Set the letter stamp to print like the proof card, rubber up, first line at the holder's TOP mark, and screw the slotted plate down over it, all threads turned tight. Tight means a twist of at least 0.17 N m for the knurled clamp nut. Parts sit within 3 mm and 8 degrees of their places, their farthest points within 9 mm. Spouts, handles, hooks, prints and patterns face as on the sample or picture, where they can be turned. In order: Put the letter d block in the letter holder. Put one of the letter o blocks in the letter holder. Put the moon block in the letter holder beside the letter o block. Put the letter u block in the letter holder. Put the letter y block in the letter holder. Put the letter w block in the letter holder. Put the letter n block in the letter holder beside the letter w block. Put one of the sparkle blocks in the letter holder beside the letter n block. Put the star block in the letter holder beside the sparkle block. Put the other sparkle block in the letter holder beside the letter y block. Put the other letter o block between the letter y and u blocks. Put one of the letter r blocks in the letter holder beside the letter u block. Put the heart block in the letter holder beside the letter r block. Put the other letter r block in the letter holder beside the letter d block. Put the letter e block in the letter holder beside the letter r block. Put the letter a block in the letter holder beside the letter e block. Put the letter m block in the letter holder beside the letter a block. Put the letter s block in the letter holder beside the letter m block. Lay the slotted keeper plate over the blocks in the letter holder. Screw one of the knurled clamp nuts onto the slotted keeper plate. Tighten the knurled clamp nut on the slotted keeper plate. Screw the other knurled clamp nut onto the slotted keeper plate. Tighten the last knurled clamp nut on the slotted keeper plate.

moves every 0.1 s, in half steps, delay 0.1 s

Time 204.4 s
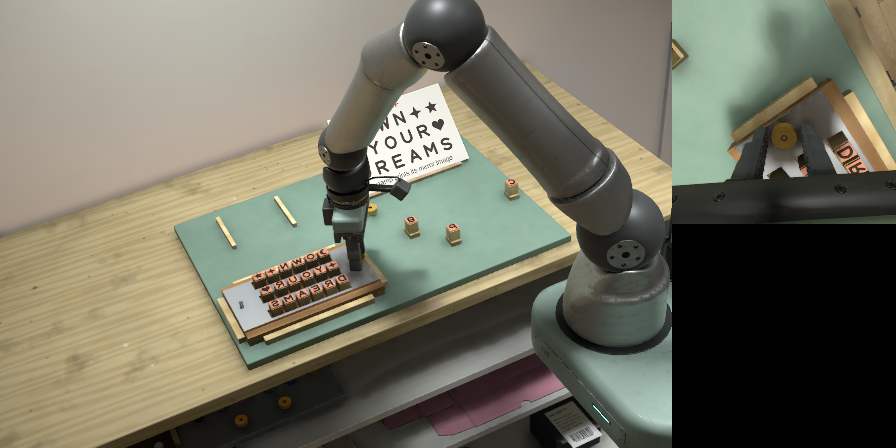C538 R479768564500600500507500400033e520641521

hold
R501500498500502500492
hold
R500500500500508500500
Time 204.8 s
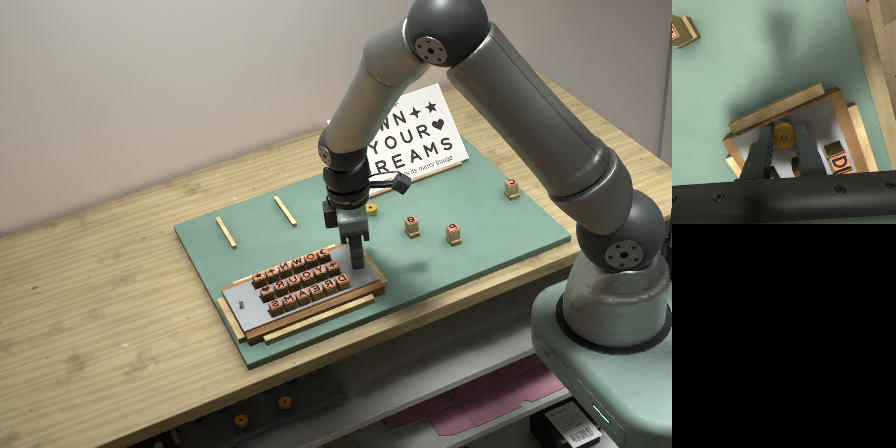C538 R479768564500600500508500400022e520641521

R500500500500544500500
R500500500500584500492e480510468
R500502500500602500500
R500502500500606500500
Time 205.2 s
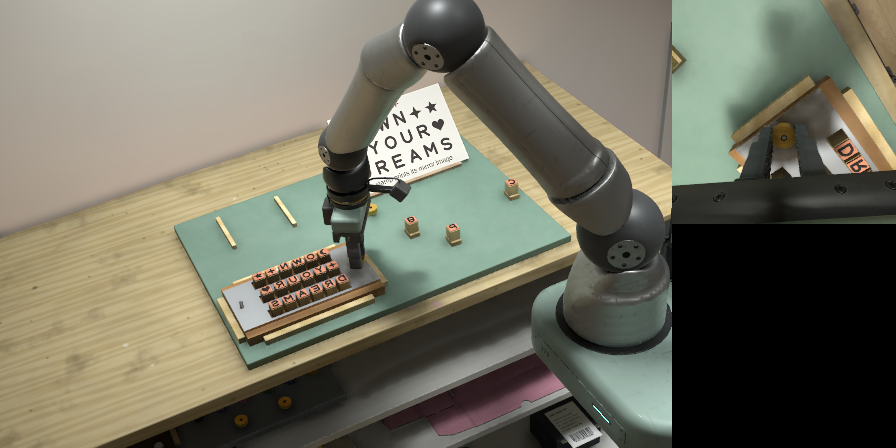C538 R479768564499600500466500406022e516642515

R501502498500606500500
R501502498498608499500
R500502500498608499492
R499502502500606500500
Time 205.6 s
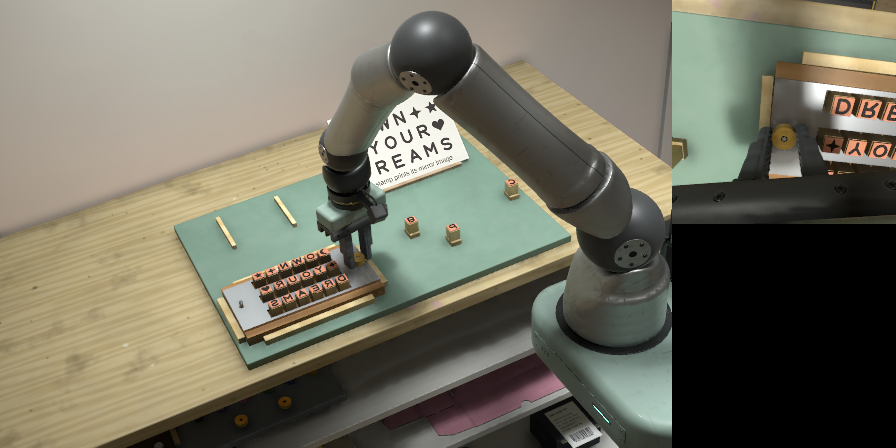C538 R479768564500600500409500459024e512646508

R500502500500606500500e472526458
R501502498500600500500
R500500500501564498500
hold
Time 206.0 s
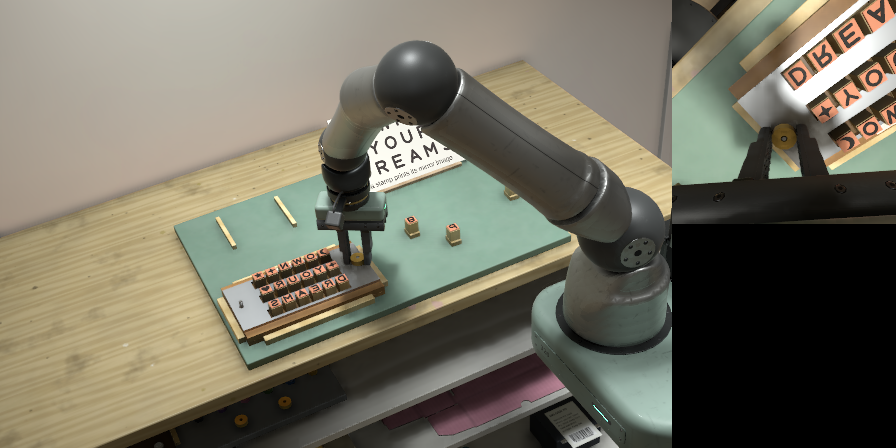C538 R479768564500600500405500533024e507651501

R499500502500504500500
hold
R500500500500500500512
hold
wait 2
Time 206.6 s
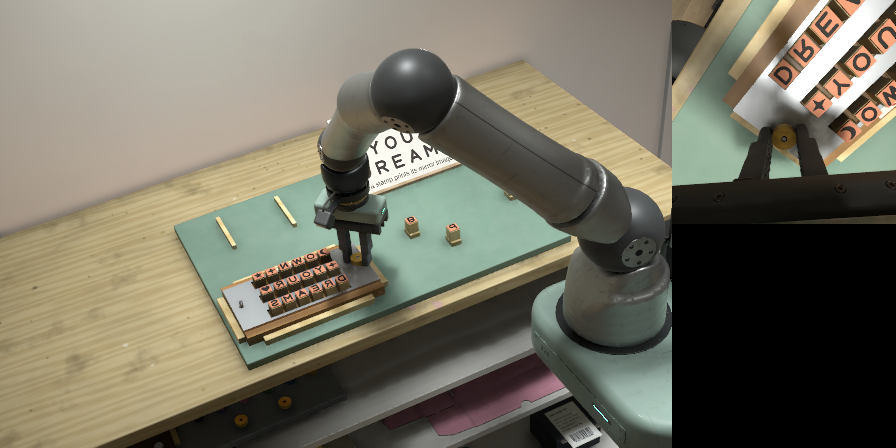C538 R479768564500600500406500534023e507651501

hold
hold
hold
R500490500
R501478503500498500500
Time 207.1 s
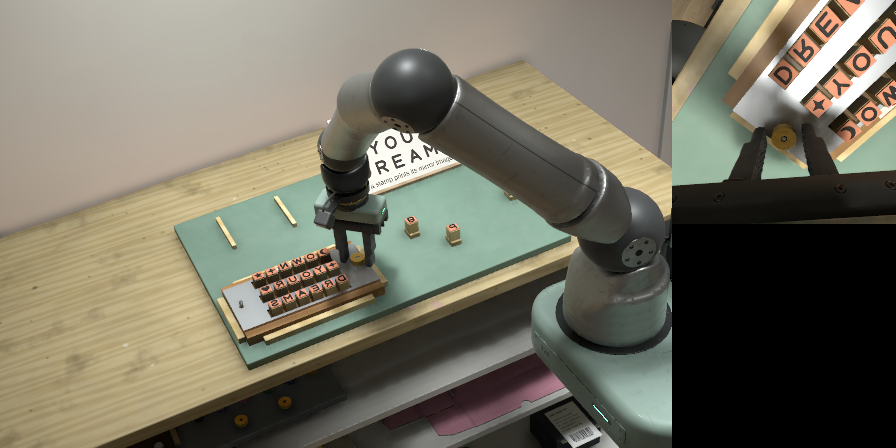C538 R479768564500600500406500534035e508650501

R503472514500484500500
R505474529500464500500
R508486550500444500500
R509500568500428500500
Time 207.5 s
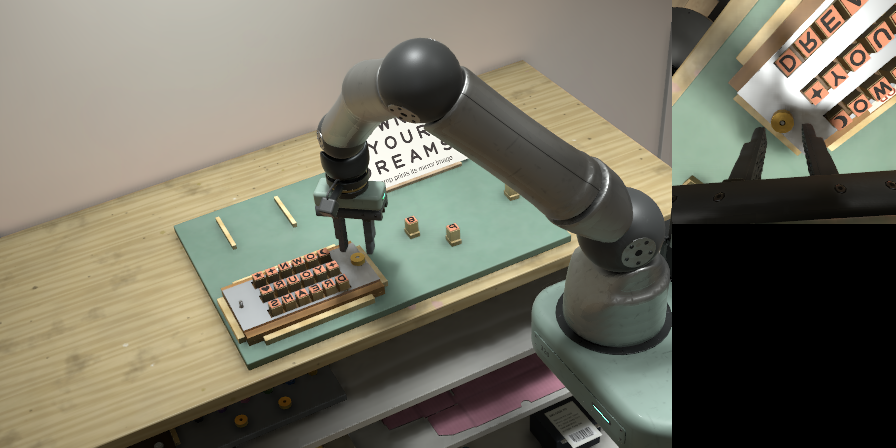C538 R480763568500600500401500516035e510647506

R510508576500420500500
R513510575500420500500
R511508574500420500500
R511508574500420500500e503512569
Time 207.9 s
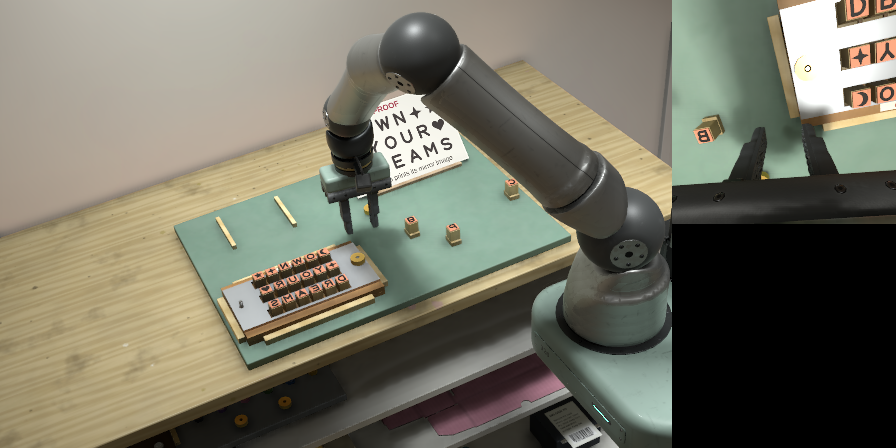C538 R482764585500600500410500457035e511648523

R510510569500420500500e505514563
R509510563500418500500e508512560
R508508553500418500500
R506506542500422500500
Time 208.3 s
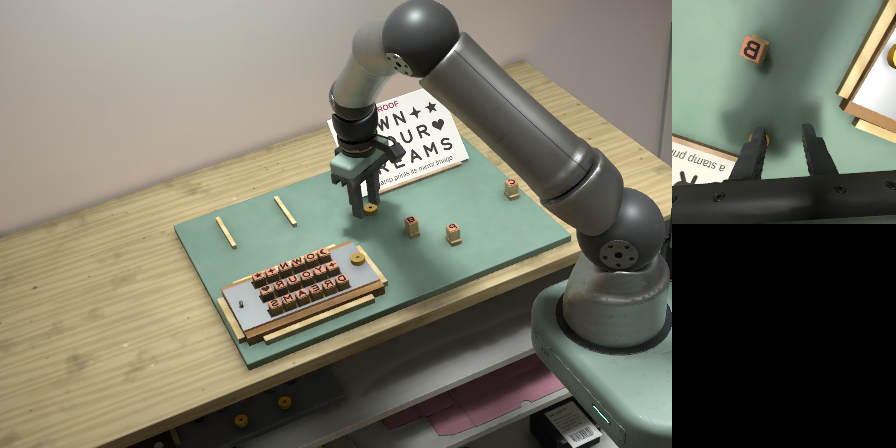C538 R484766601500600500459500409035e513651537

R503504528502438501500
R502502518502456501500
R502502508500476500500
hold
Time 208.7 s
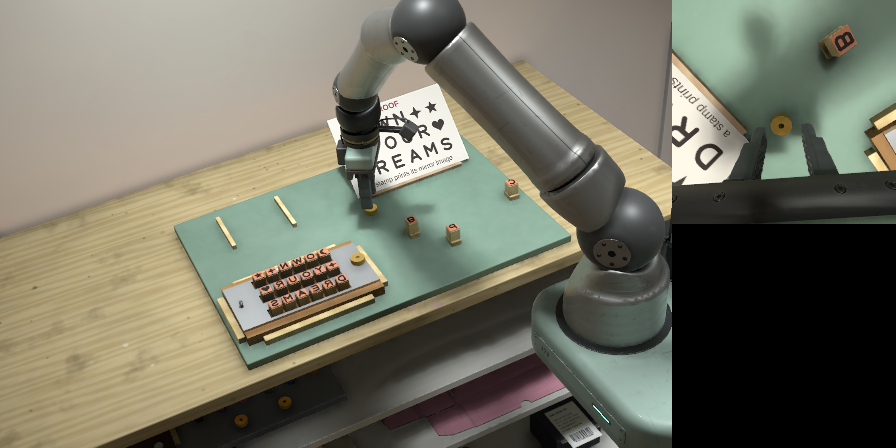C538 R485767605500600500493500400035e515651542

hold
hold
R500512500
R500524500
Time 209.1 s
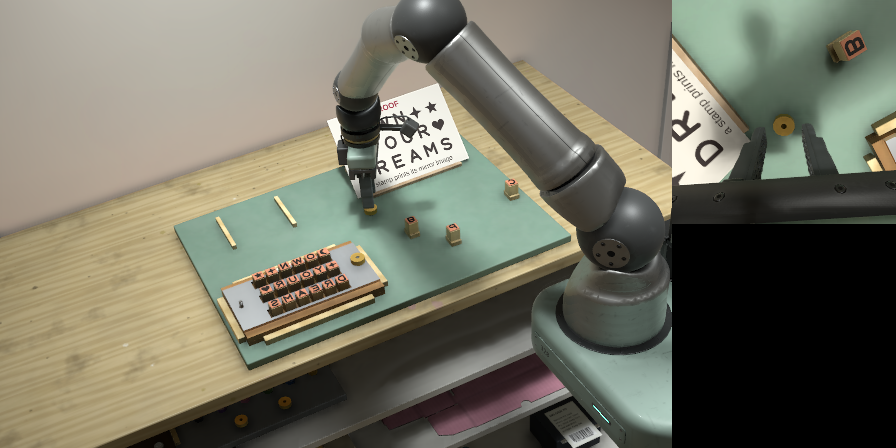C538 R485769605500600500493500400035e515651543

R500530500
R500526500
R502516501
R501508498500500500492
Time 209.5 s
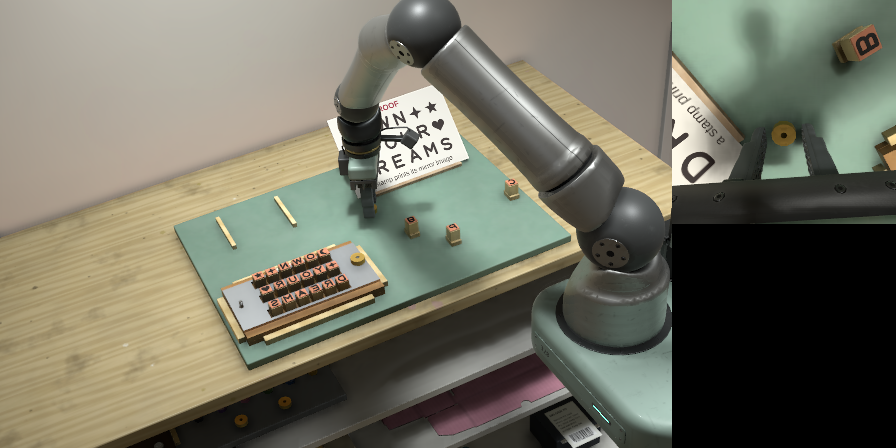C538 R485773605500600500493500400035e513654545

hold
R500500500500500500492
hold
R500500500500500500492
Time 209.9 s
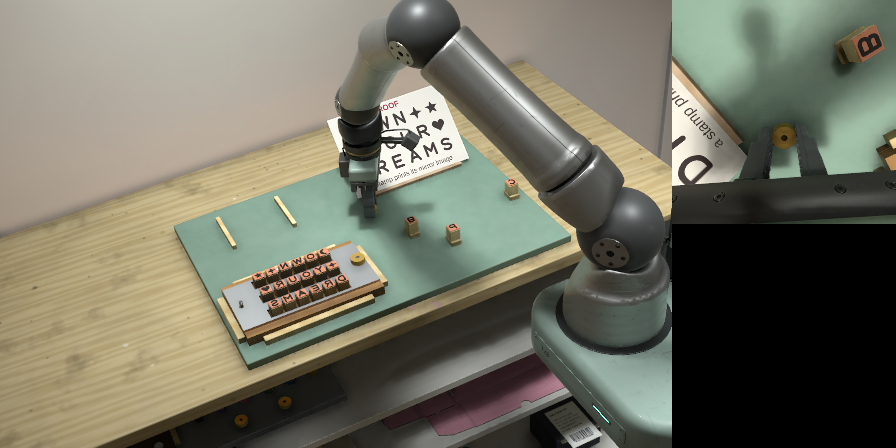C538 R485774605500600500493500400022e513654545

hold
R500498500
R500484500
R496466495500496500500
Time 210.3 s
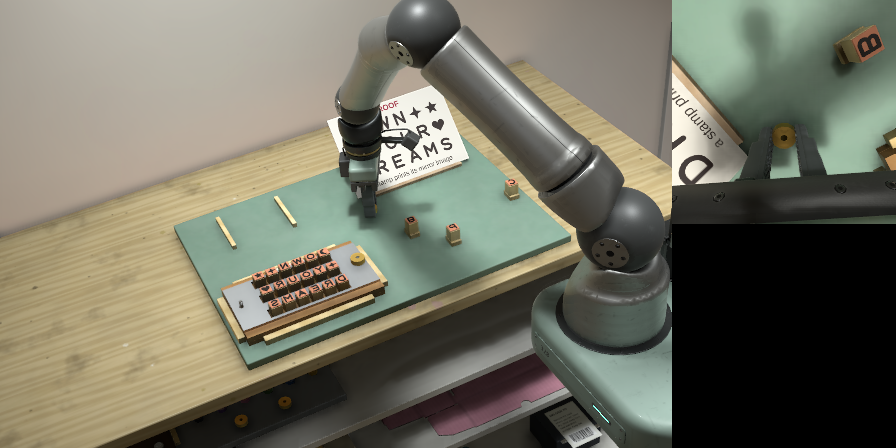C538 R485771605500600500493500400022e513653544

R479452477500482500500
R460448455500464500500
R447460439500442500500
R440474430500426500500
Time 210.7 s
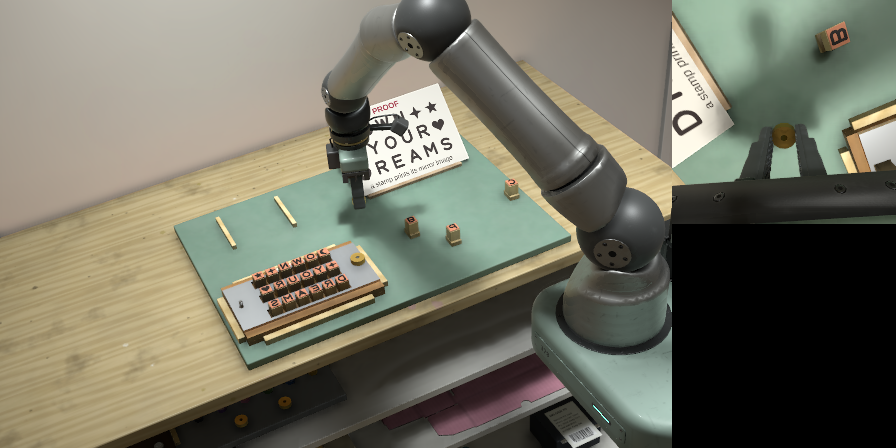C538 R476762594500600500527500404022e517647537

R437486428500418500500e500490471
R434492426500418500500
R434496426500418500500
R436498425500418500500
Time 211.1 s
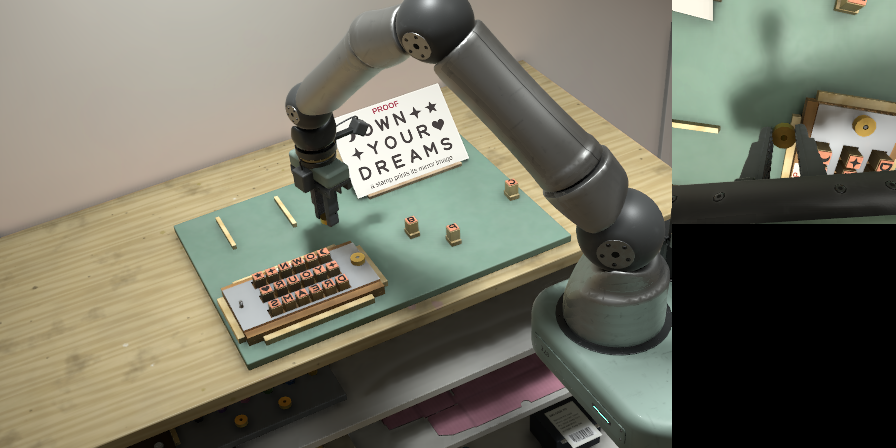C538 R463760580500600500574500433022e516646532

R436500425499418502500
R436502425499418502500
R435504427500418500500
R434506426500418500500
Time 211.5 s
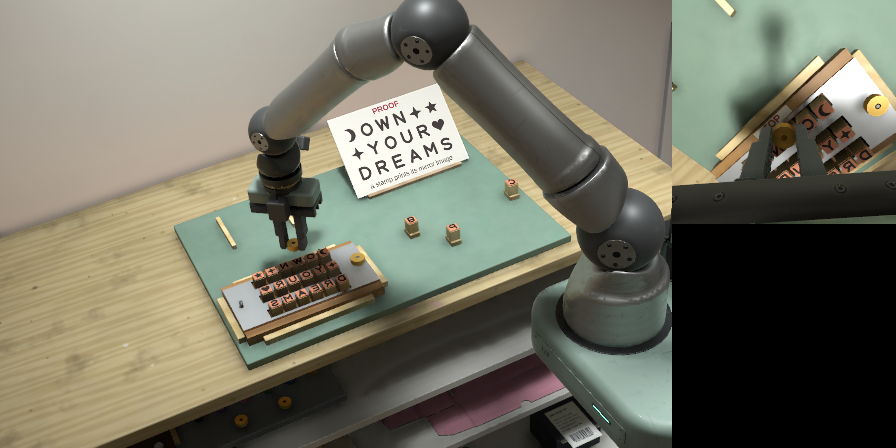C538 R449760563500600500600500490022e513647530

R435508427500418500500
R439508429500418500500
R448506437499418502500e477520492
R457506448499422502500e481518497
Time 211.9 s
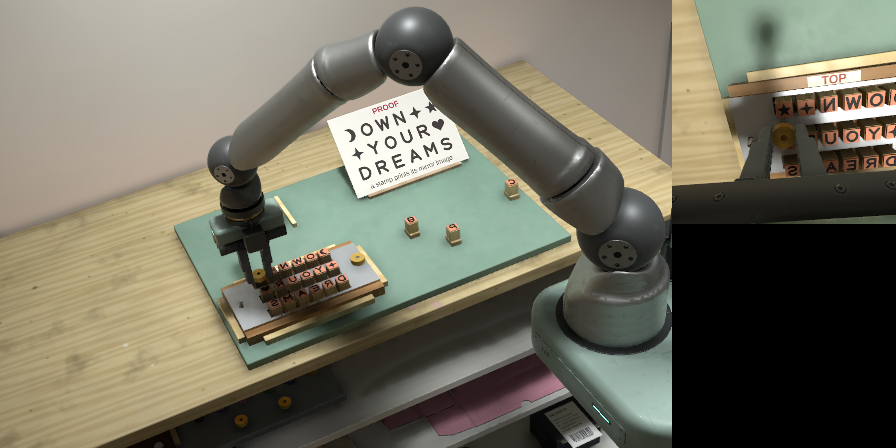C538 R436762548500600500586500551022e508652528

R467502462500436500500
R478502479500454500500
R490502489499476502500
R498500496499492502500
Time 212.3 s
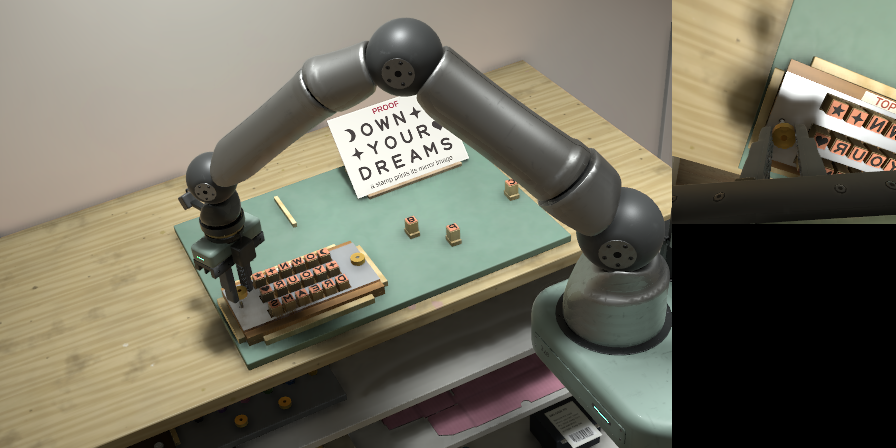C538 R431763542500600500562500579022e506654529

hold
hold
R501506503
R501512503501500498500
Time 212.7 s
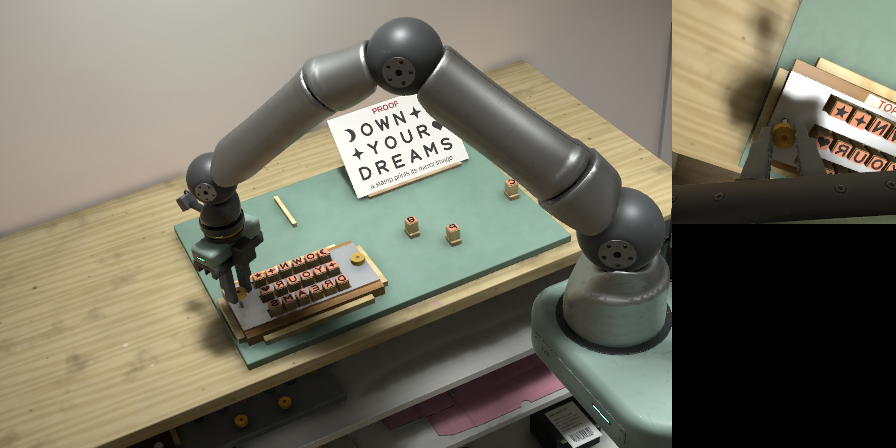C538 R431763542499600500561501579022e506654529

R499514502
R500514500
R500512500
R500512500
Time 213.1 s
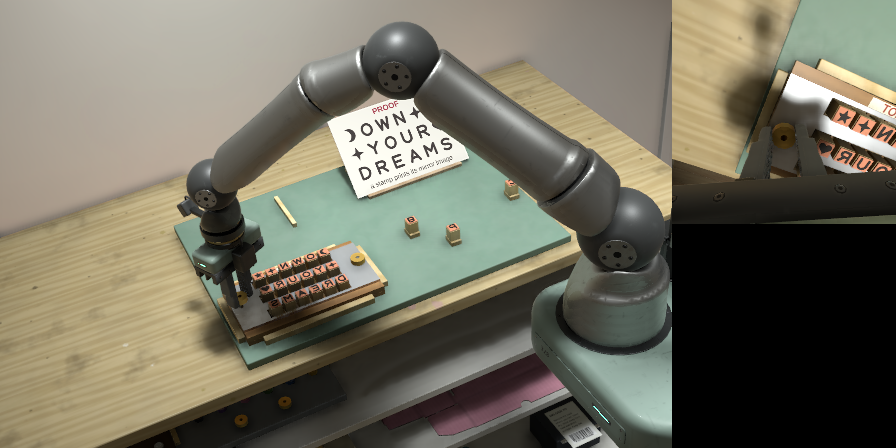C538 R431766542500600500561500579022e505656529

R500510500
R500506500500508500500
R500504500500548500500
R500504500500592500500
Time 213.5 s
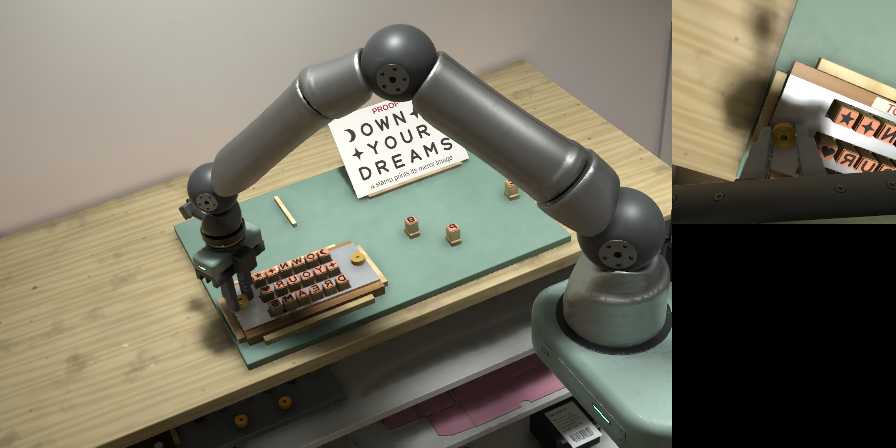C538 R431767542500600500579500561022e504657528

R500504500500610500500
R500504500500614500500
R500504500500614500500
R500504500500614500500e488506456
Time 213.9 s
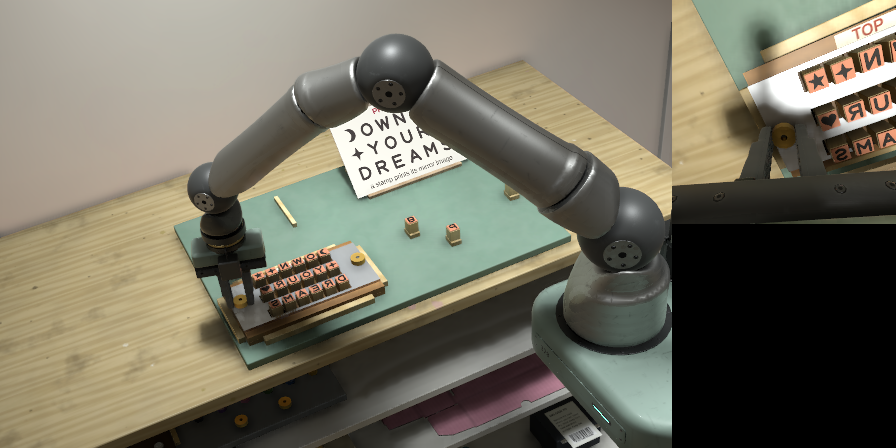C538 R431767542500600500600500491022e502657521

R500502500500614500500
R500502500500616500500
R500502500500614500500
R500502500500614500500
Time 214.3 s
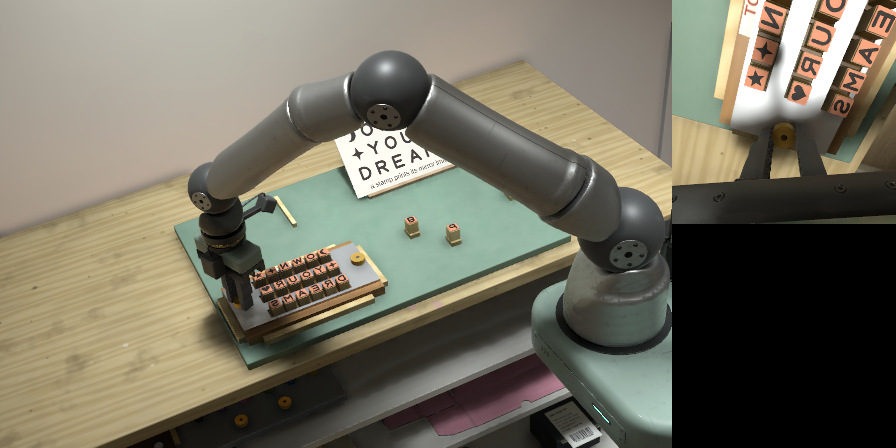C538 R431767542500600500558500418022e500658512

R500502500500614500500
R500502500501614498500
R500502500500614500500e488518459
R500502500500614500500
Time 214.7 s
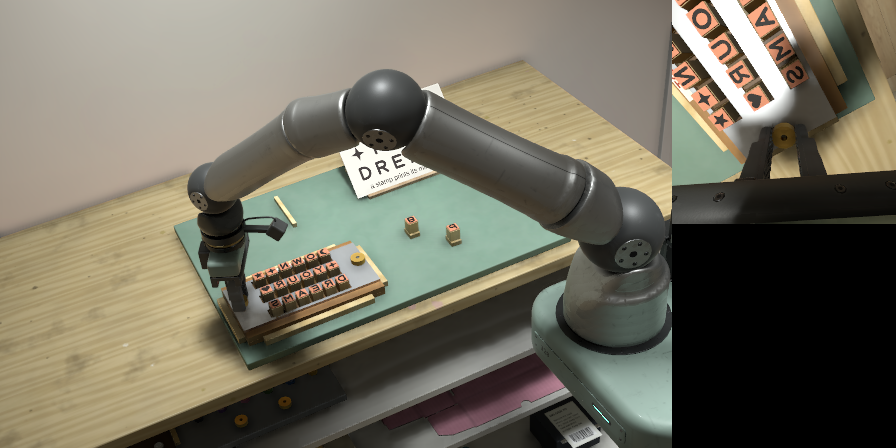C538 R431767542500600500475500403022e498661504

R500502500500614500500
R500502500500614500500
R500502500500612500500
R500502500500612500500
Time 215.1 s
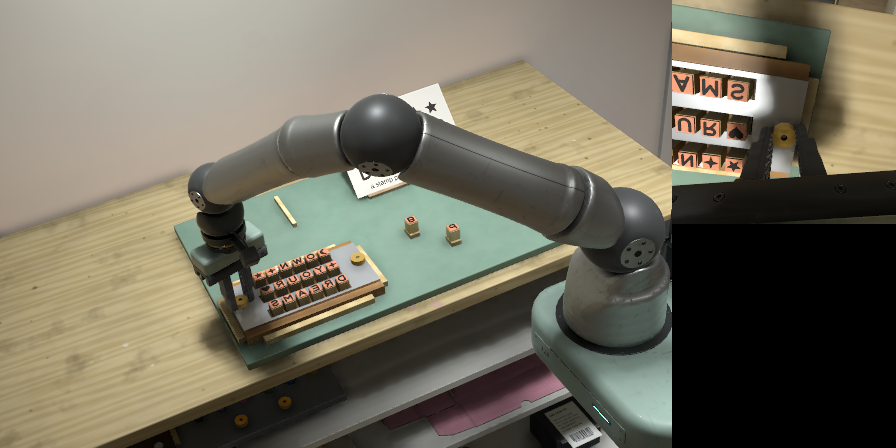C538 R431767542500600500410500457022e496665497

R500502500500614500500e488526464
R500502500500614500500
R500502500500612500500
R502502501500612500500
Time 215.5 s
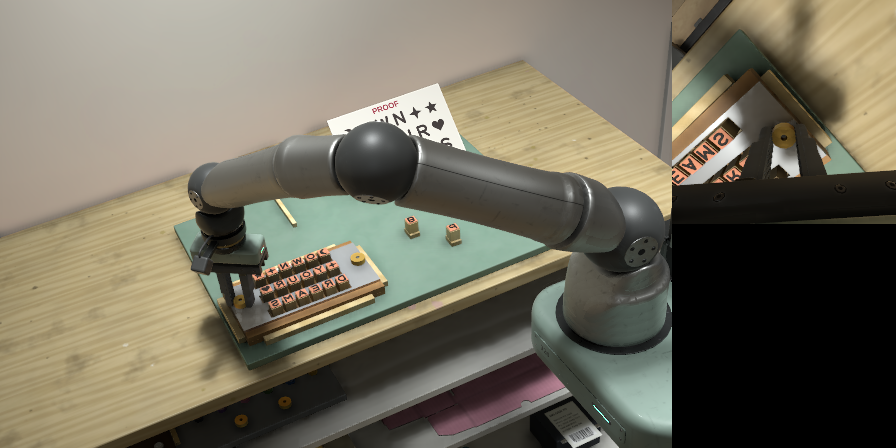C538 R431767542500600500408500540022e494670490

R502502501500614500500e491530470
R502502501500614500500
R500502500500612500500
R500502500500614500500
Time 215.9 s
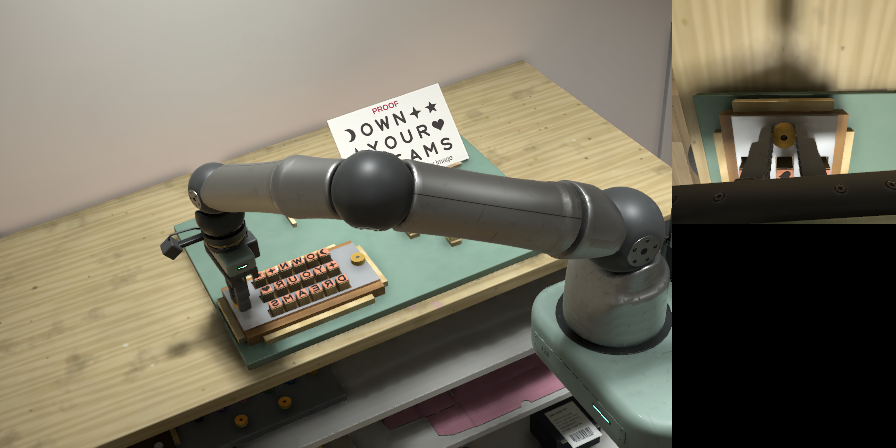C538 R431767542500600500471500596022e493676484

R500502500500614500500e492532476
R500502500500606500500
R500502500500564500500
R500502500500522500500
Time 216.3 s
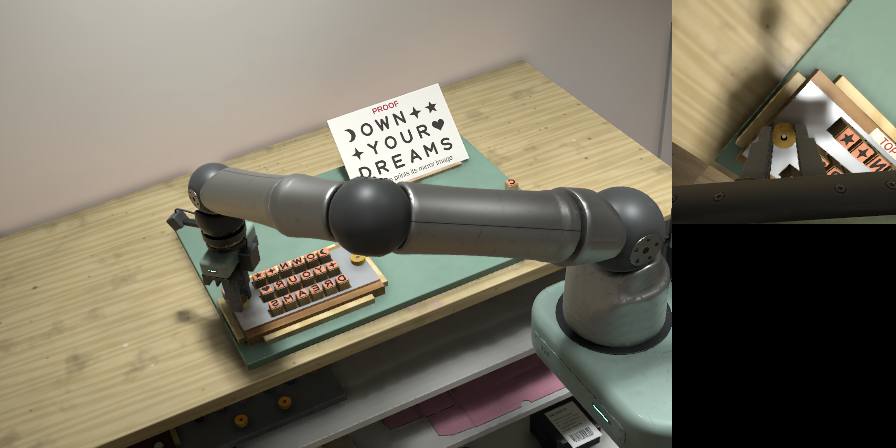C538 R431767542500600500541500591022e491681480

hold
hold
R500502500500500500511
hold
hold
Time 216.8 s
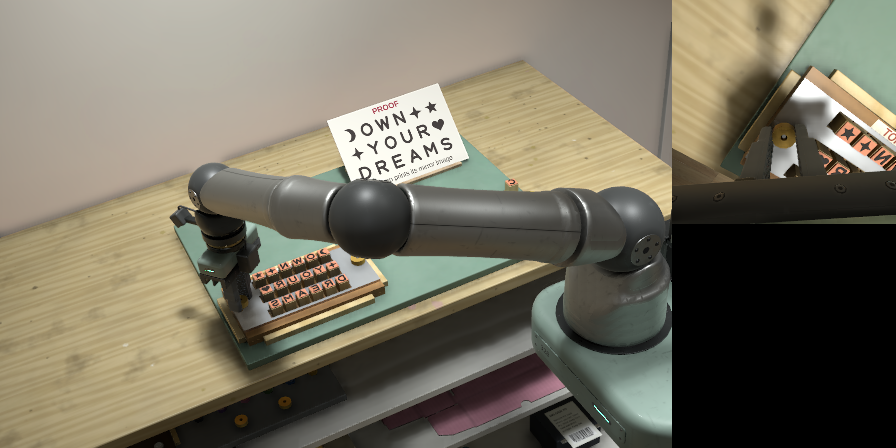C538 R431768542500600500543500590033e491681480

hold
R500500500500492500500
R500498500500452500500
R499498502500412500500
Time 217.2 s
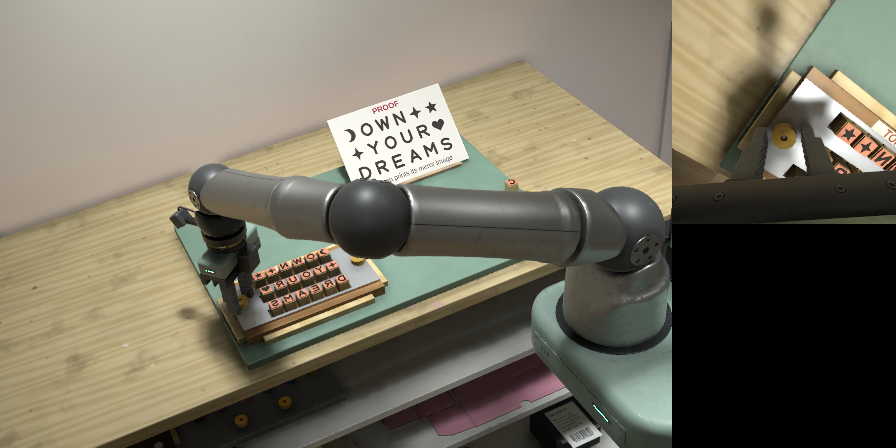C538 R431768542500600500536500593033e492680481

R499498502500394500500e505478518
R500500500500392500500
R501500498500390500500
R500498500500390500500
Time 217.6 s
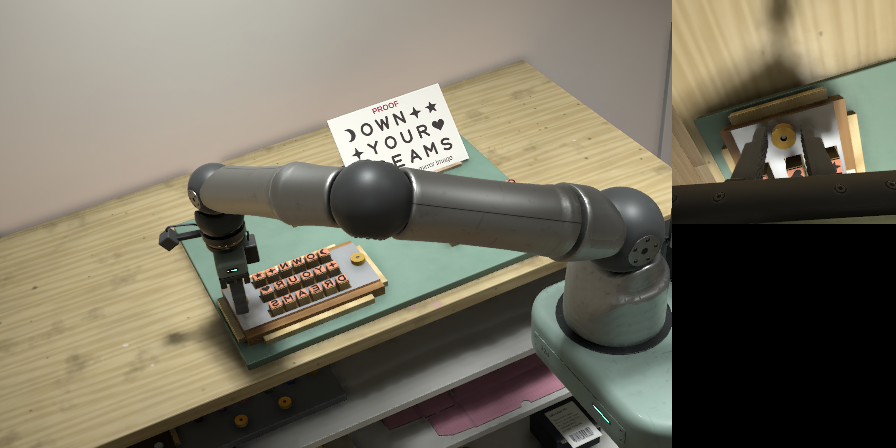C538 R431767542500600500449500586033e493674486

R500500500500390500500e507478522
R500500500500390500500
R500500500500392500500
R500500500500392500500
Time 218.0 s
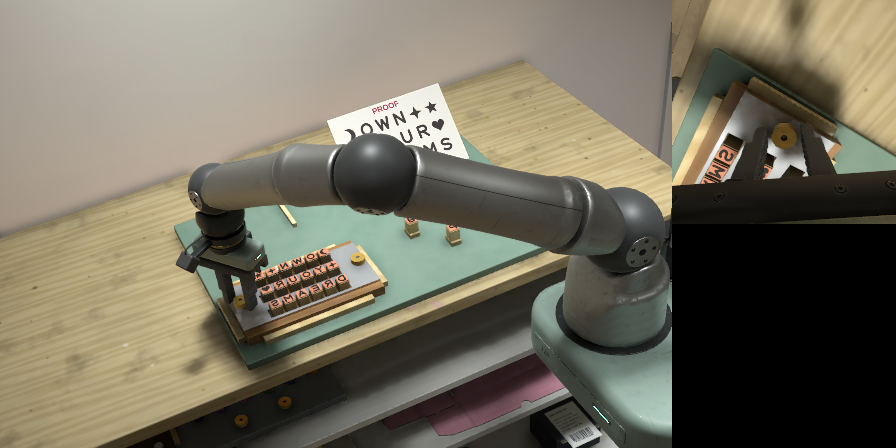C538 R431767542500600500404500529033e495669491

R500500500500390500500
R500500500500390500500
R502500501500392500500e507482526
R500498500500392500500
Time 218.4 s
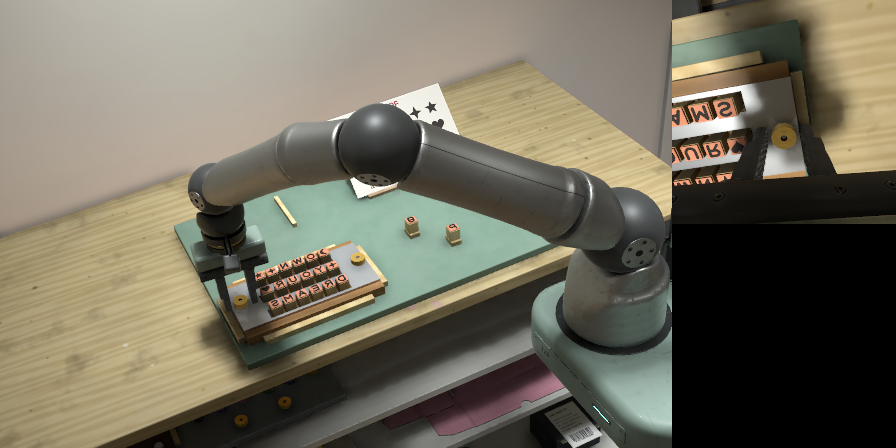C538 R431767542500600500420500440033e497664498

R498500499500390500500
R499500502500390500500
R500500500500390500500
R500500500500392500500
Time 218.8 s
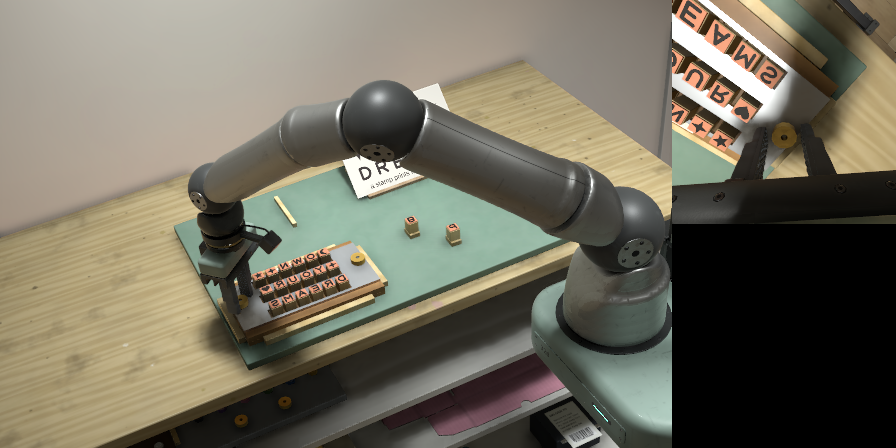C538 R431767542500600500481500402033e498660506

R502500501500392500500
R500500500500390500500e508492529
R500500500500390500500
R500500500500392500500
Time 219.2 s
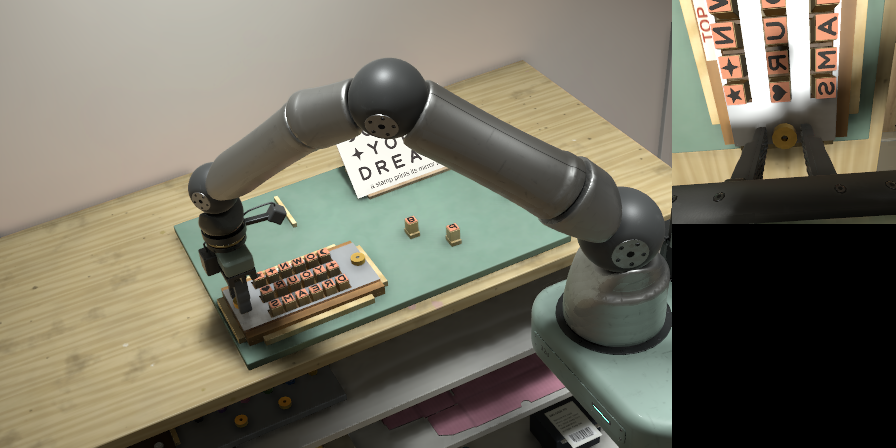C538 R431767542500600500568500427033e500658513

R500500500500392500500
R501500498500390500500
R500500500500390500500
R499500502500392500500
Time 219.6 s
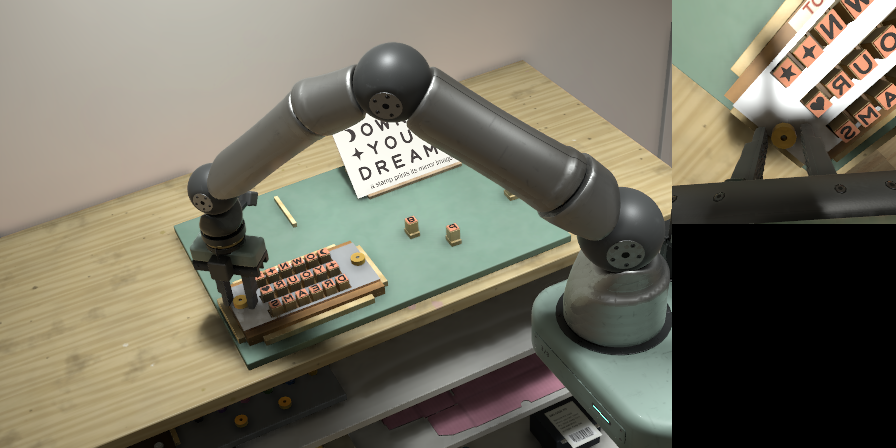C538 R431767542500600500600500492033e502657521

R500500500500392500500e508498529
R500500500500392500500
R500500500500390500500
R500500500500398500500
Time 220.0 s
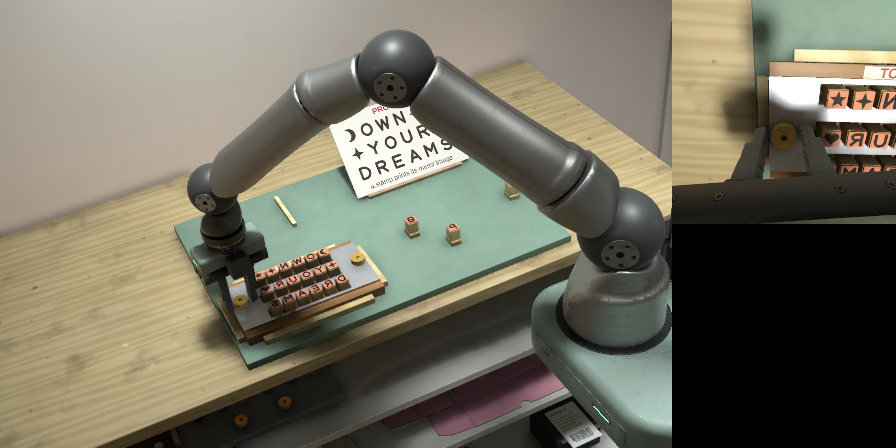C538 R431767542500600500573500568033e504657528

R501500498500438500500
R500500500500480500492
hold
R500500500500500500492
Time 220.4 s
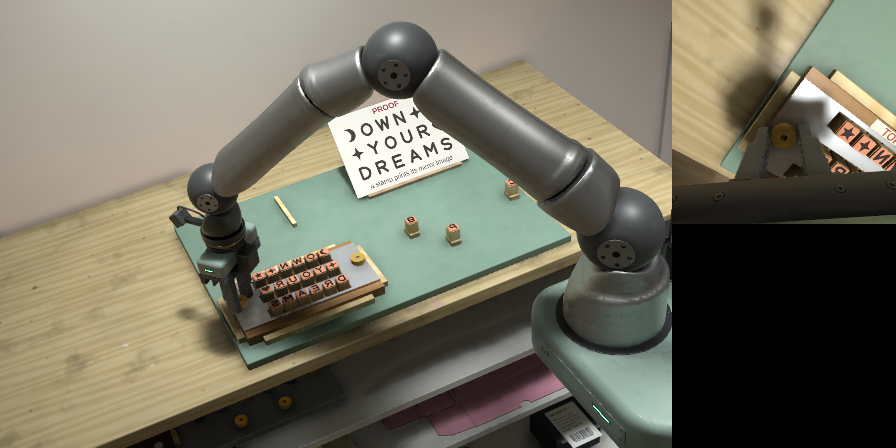C538 R431767542500600501542499591025e504657531

hold
R502500501500508500500
R502502501500548500500
R500502500500592500492
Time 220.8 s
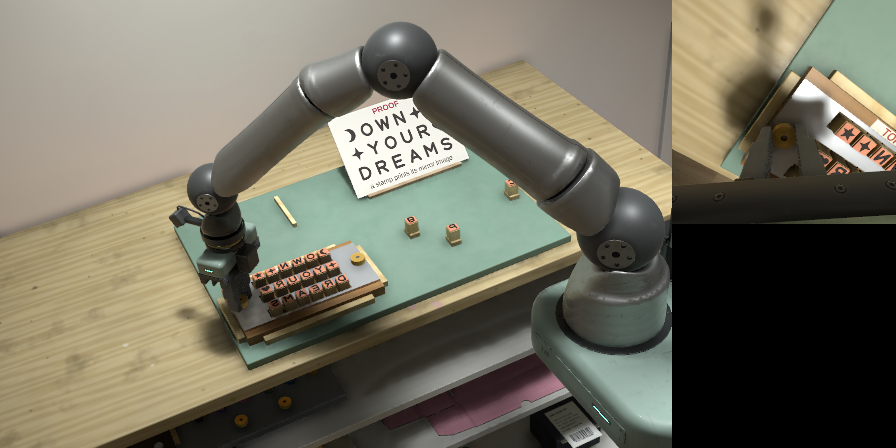C538 R431767542500600500548500588022e504657530

R500502500500610500500
R500502500500614500500e490500460
R500502500500612500500
R500502500500612500500
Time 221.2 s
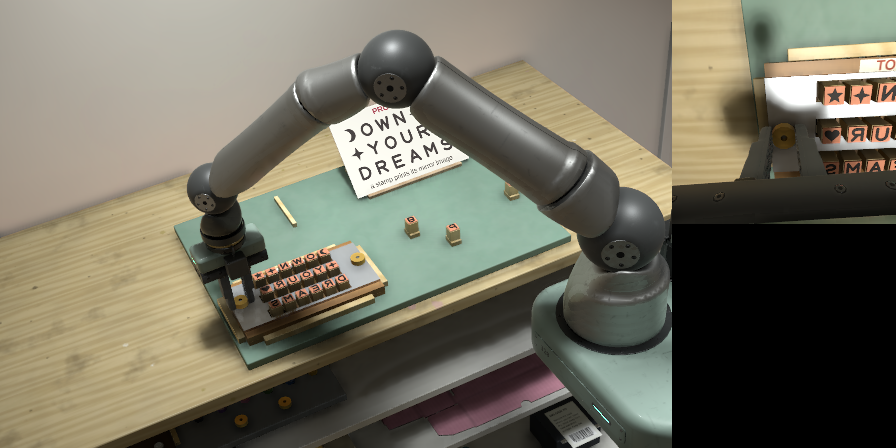C538 R431767542500600500597500524022e502657522

R500502500500614500500
R500502500500612500500
R500502500500612500500e491508458
R500502500500612500500
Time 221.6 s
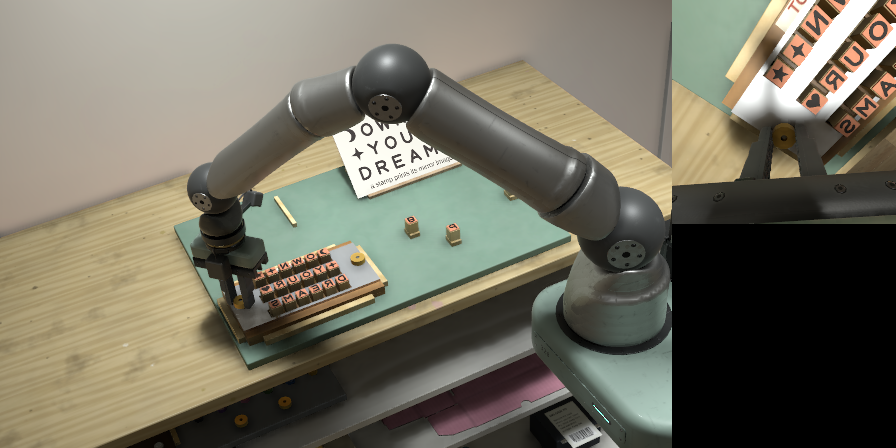C538 R431767542500600500581499442022e500658514

R500502500500612500500
R500502500500612500500
R500502500500614500500
R500502500500614500500
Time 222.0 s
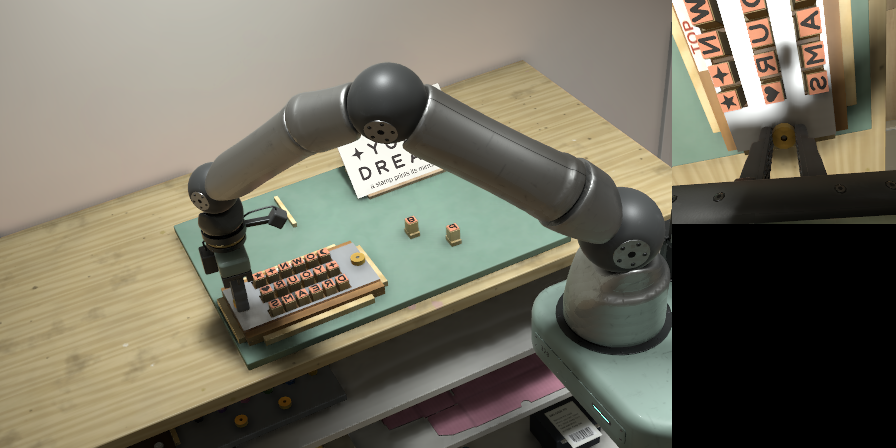C538 R431767542500600499509499400022e499660506

R500502500501612498500e488518459
R500502500501612498500
R500502500500612500500
R499502502500612500500
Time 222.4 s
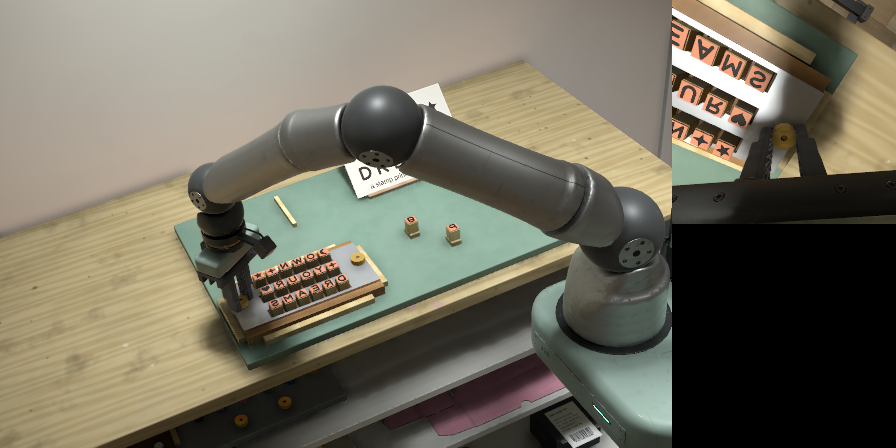C538 R431767542500600500430500429022e497664499

R499502502501612498500
R499502502501612498500e489528462
R500502500500614500500
R502502501502614501500
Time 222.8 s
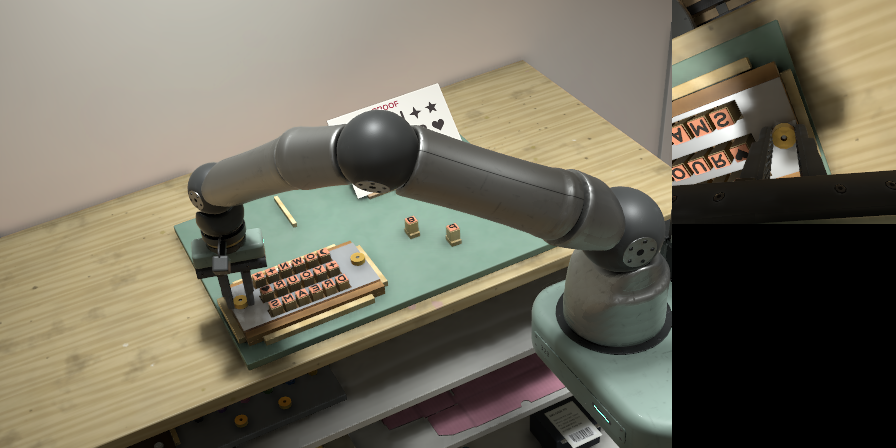C538 R431767542500600499400500506022e495669491

R502502501501612498500
R502502501501612498500
R502502501500612500500e491532470
R502502501500612500500
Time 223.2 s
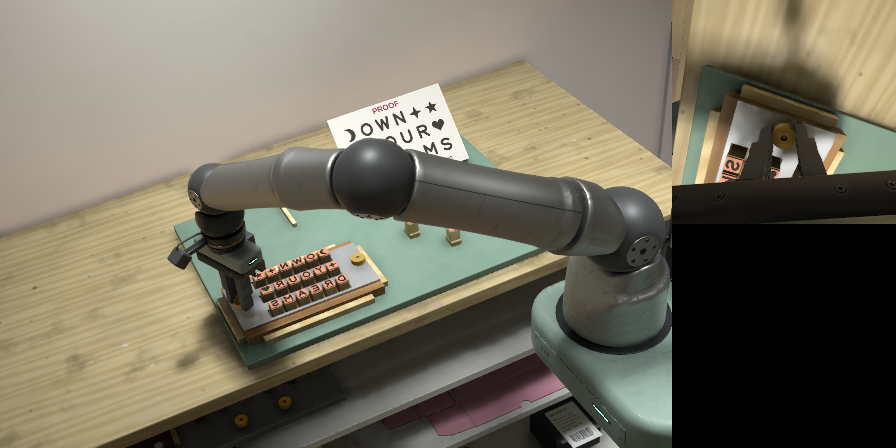C538 R431767542500600500449500586022e493675485

R502502501501612498500
R502502501501614498500
R502502501501614498500
R502502501500604500500e493530481
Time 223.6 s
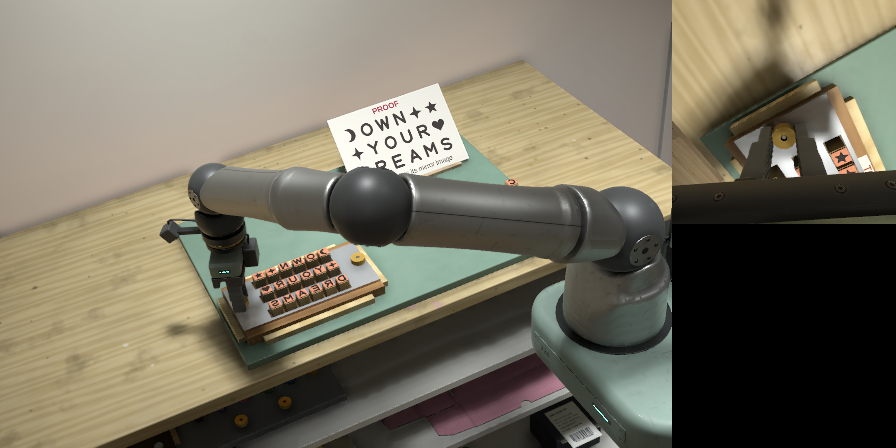C538 R431767542500600500522500598022e492680481

R500502500500564500500
R500502500501522498500
hold
R500502500500500500500
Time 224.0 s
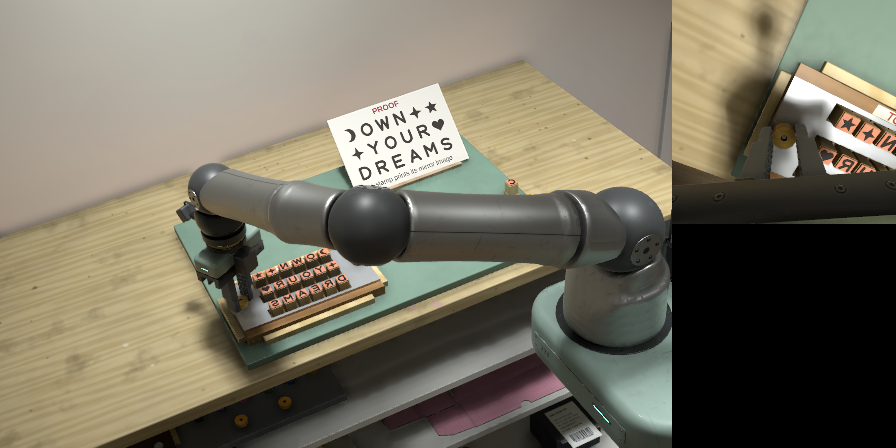C538 R431767542500600500558500582022e491683479

hold
R500502500500500500511
hold
hold
